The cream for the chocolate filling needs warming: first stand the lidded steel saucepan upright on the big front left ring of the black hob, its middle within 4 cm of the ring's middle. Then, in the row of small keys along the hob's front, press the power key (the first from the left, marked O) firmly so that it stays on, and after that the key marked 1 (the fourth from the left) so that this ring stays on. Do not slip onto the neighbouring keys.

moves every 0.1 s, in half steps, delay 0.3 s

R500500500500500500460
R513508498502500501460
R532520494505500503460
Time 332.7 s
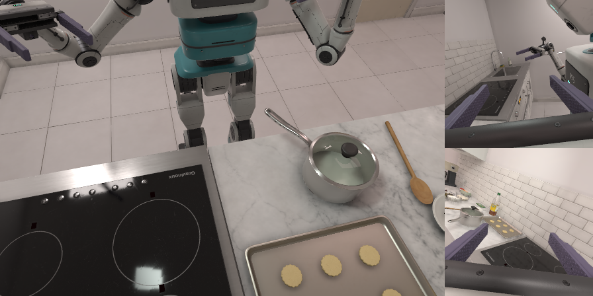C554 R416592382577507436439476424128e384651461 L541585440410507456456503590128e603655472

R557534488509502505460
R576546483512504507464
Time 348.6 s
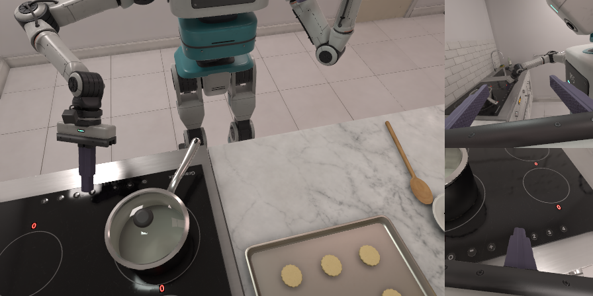C554 R416665333490576435401500515000e375608434 L541585440410507456456503590128e603655472

R500512500
R500510500
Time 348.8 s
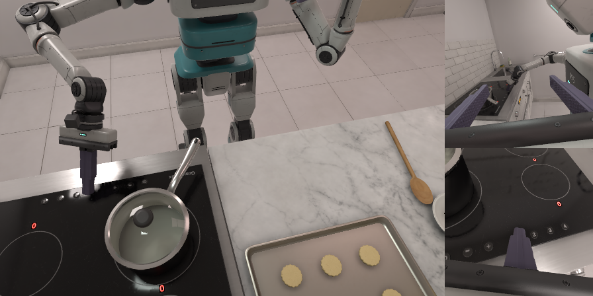C554 R415669333489576435402500517000e375609434 L541585440410507456456503590128e603655472

R500500500e498490499
R502486501
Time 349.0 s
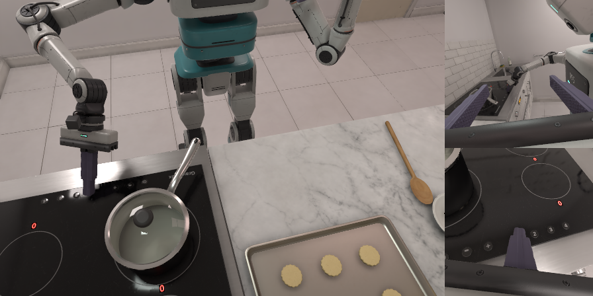C554 R415669333489575435401500517000e375609434 L541585440410507456456503590128e603655472

R502472501
R500464500
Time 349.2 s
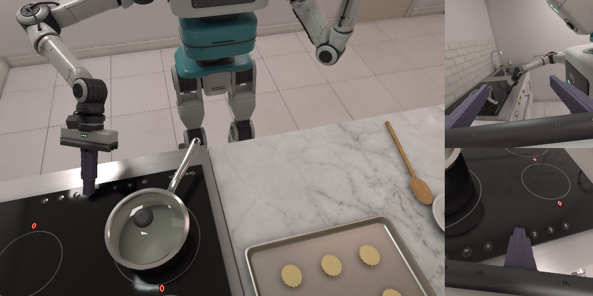C554 R415669333488575435401500517000e375609434 L541585440410507456456503590128e603655472

R500476500
hold
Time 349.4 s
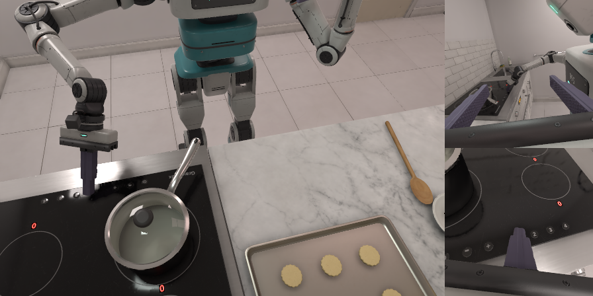C554 R415668333489575435401500517000e375608434 L541585439410507456456503590128e604655472

hold
R501478503500500500540
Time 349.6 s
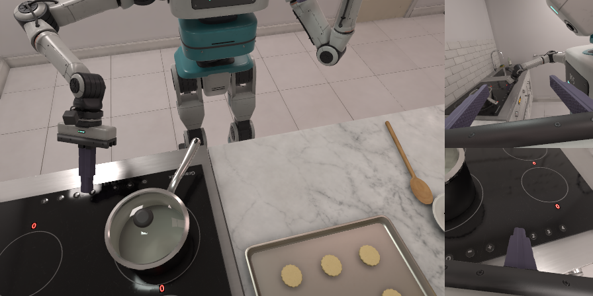C554 R415664333489575435401500517000e375607434 L541585440410507456456503590128e604655472

R502456508500500500540
R503434518500500500540
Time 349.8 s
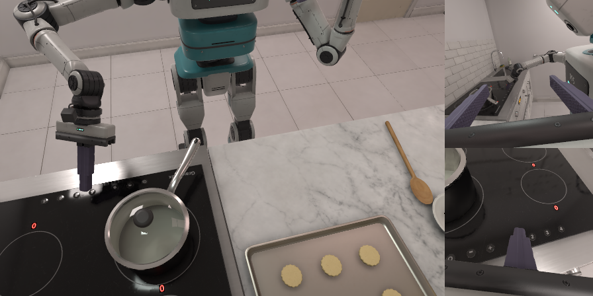C554 R415664333489576435401500517000e375607434 L541585440410507456456503590128e604655472

R503424525500500500540
R504414531500500500540
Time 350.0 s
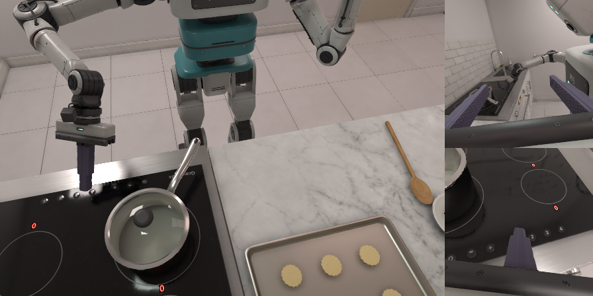C554 R415662333489576435401500517000e375606434 L541585439410507456456503590128e604655472

R507414535500500500540
R508422536500500500534
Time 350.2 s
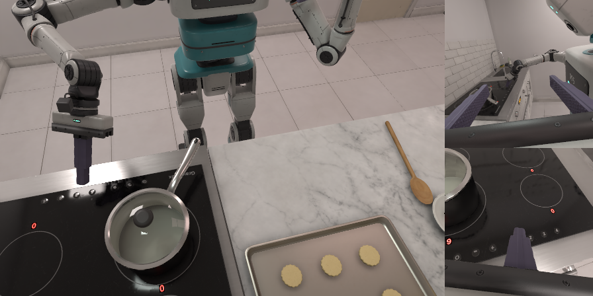C554 R416655335489575435401500517000e374605435 L541585440410507456456503590128e604655472

R505432534
R503450525
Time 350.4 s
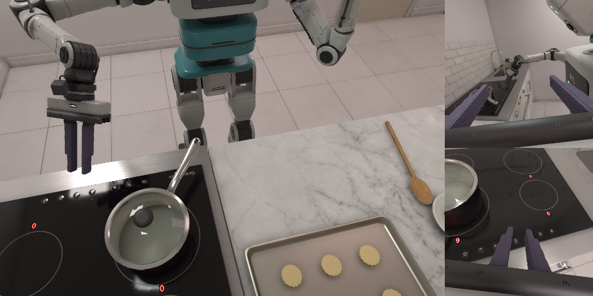C554 R416646338489575435401500517036e373603437 L541585440410507456456503590128e604655472

R503466518
R502482508
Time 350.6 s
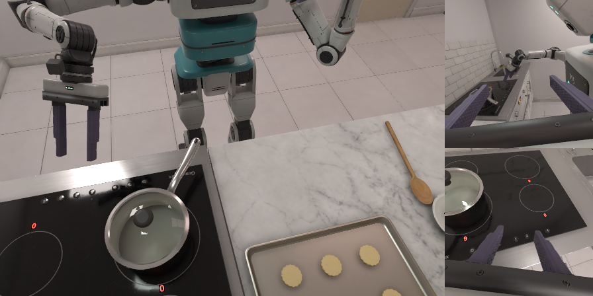C554 R417637342489575435401500517070e372601438 L541585440410507456456503590128e604655472

hold
hold
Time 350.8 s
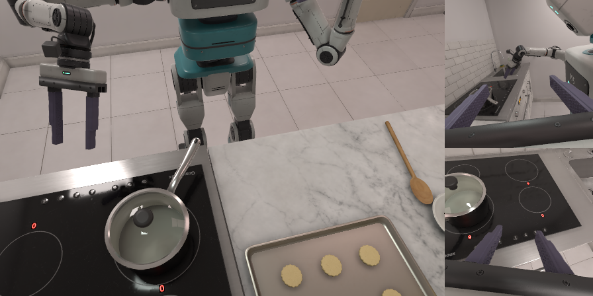C554 R417631346489575435401500517070e372600439 L541585440410507456456503590128e604655472

hold
hold
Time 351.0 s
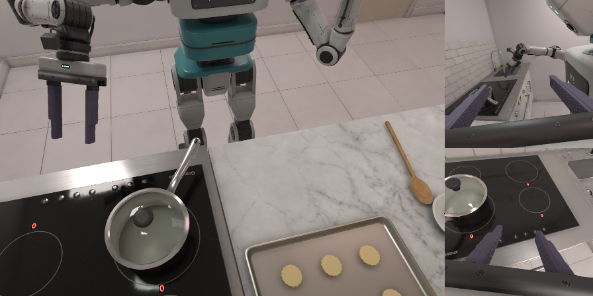C554 R418629347489575435401500517070e372600439 L541585440410507456456503590128e604655472

hold
hold
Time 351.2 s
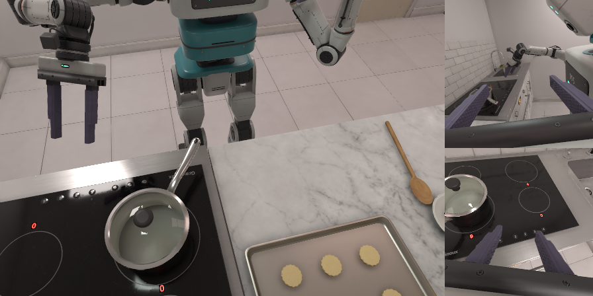C554 R417628347489575435401500517070e372600439 L541585440410507456456503590128e604655472

hold
hold
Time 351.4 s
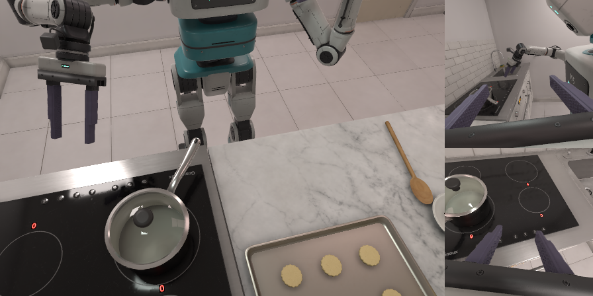C554 R417629347489575435401500517070e372600439 L541585440410507456456503590128e604655472

hold
hold
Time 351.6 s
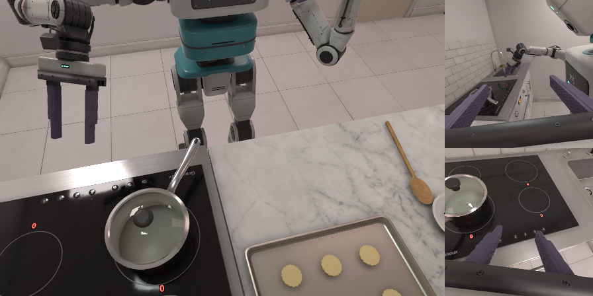C554 R417629347489575435401500517070e372600439 L541585440410507456456503590128e604655472

hold
hold
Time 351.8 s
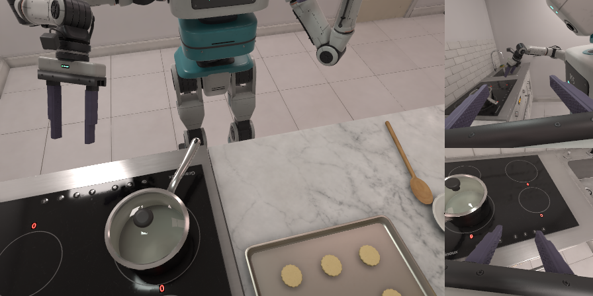C554 R417629347489575435401500517070e372600439 L541585440410507456456503590128e604655472

done
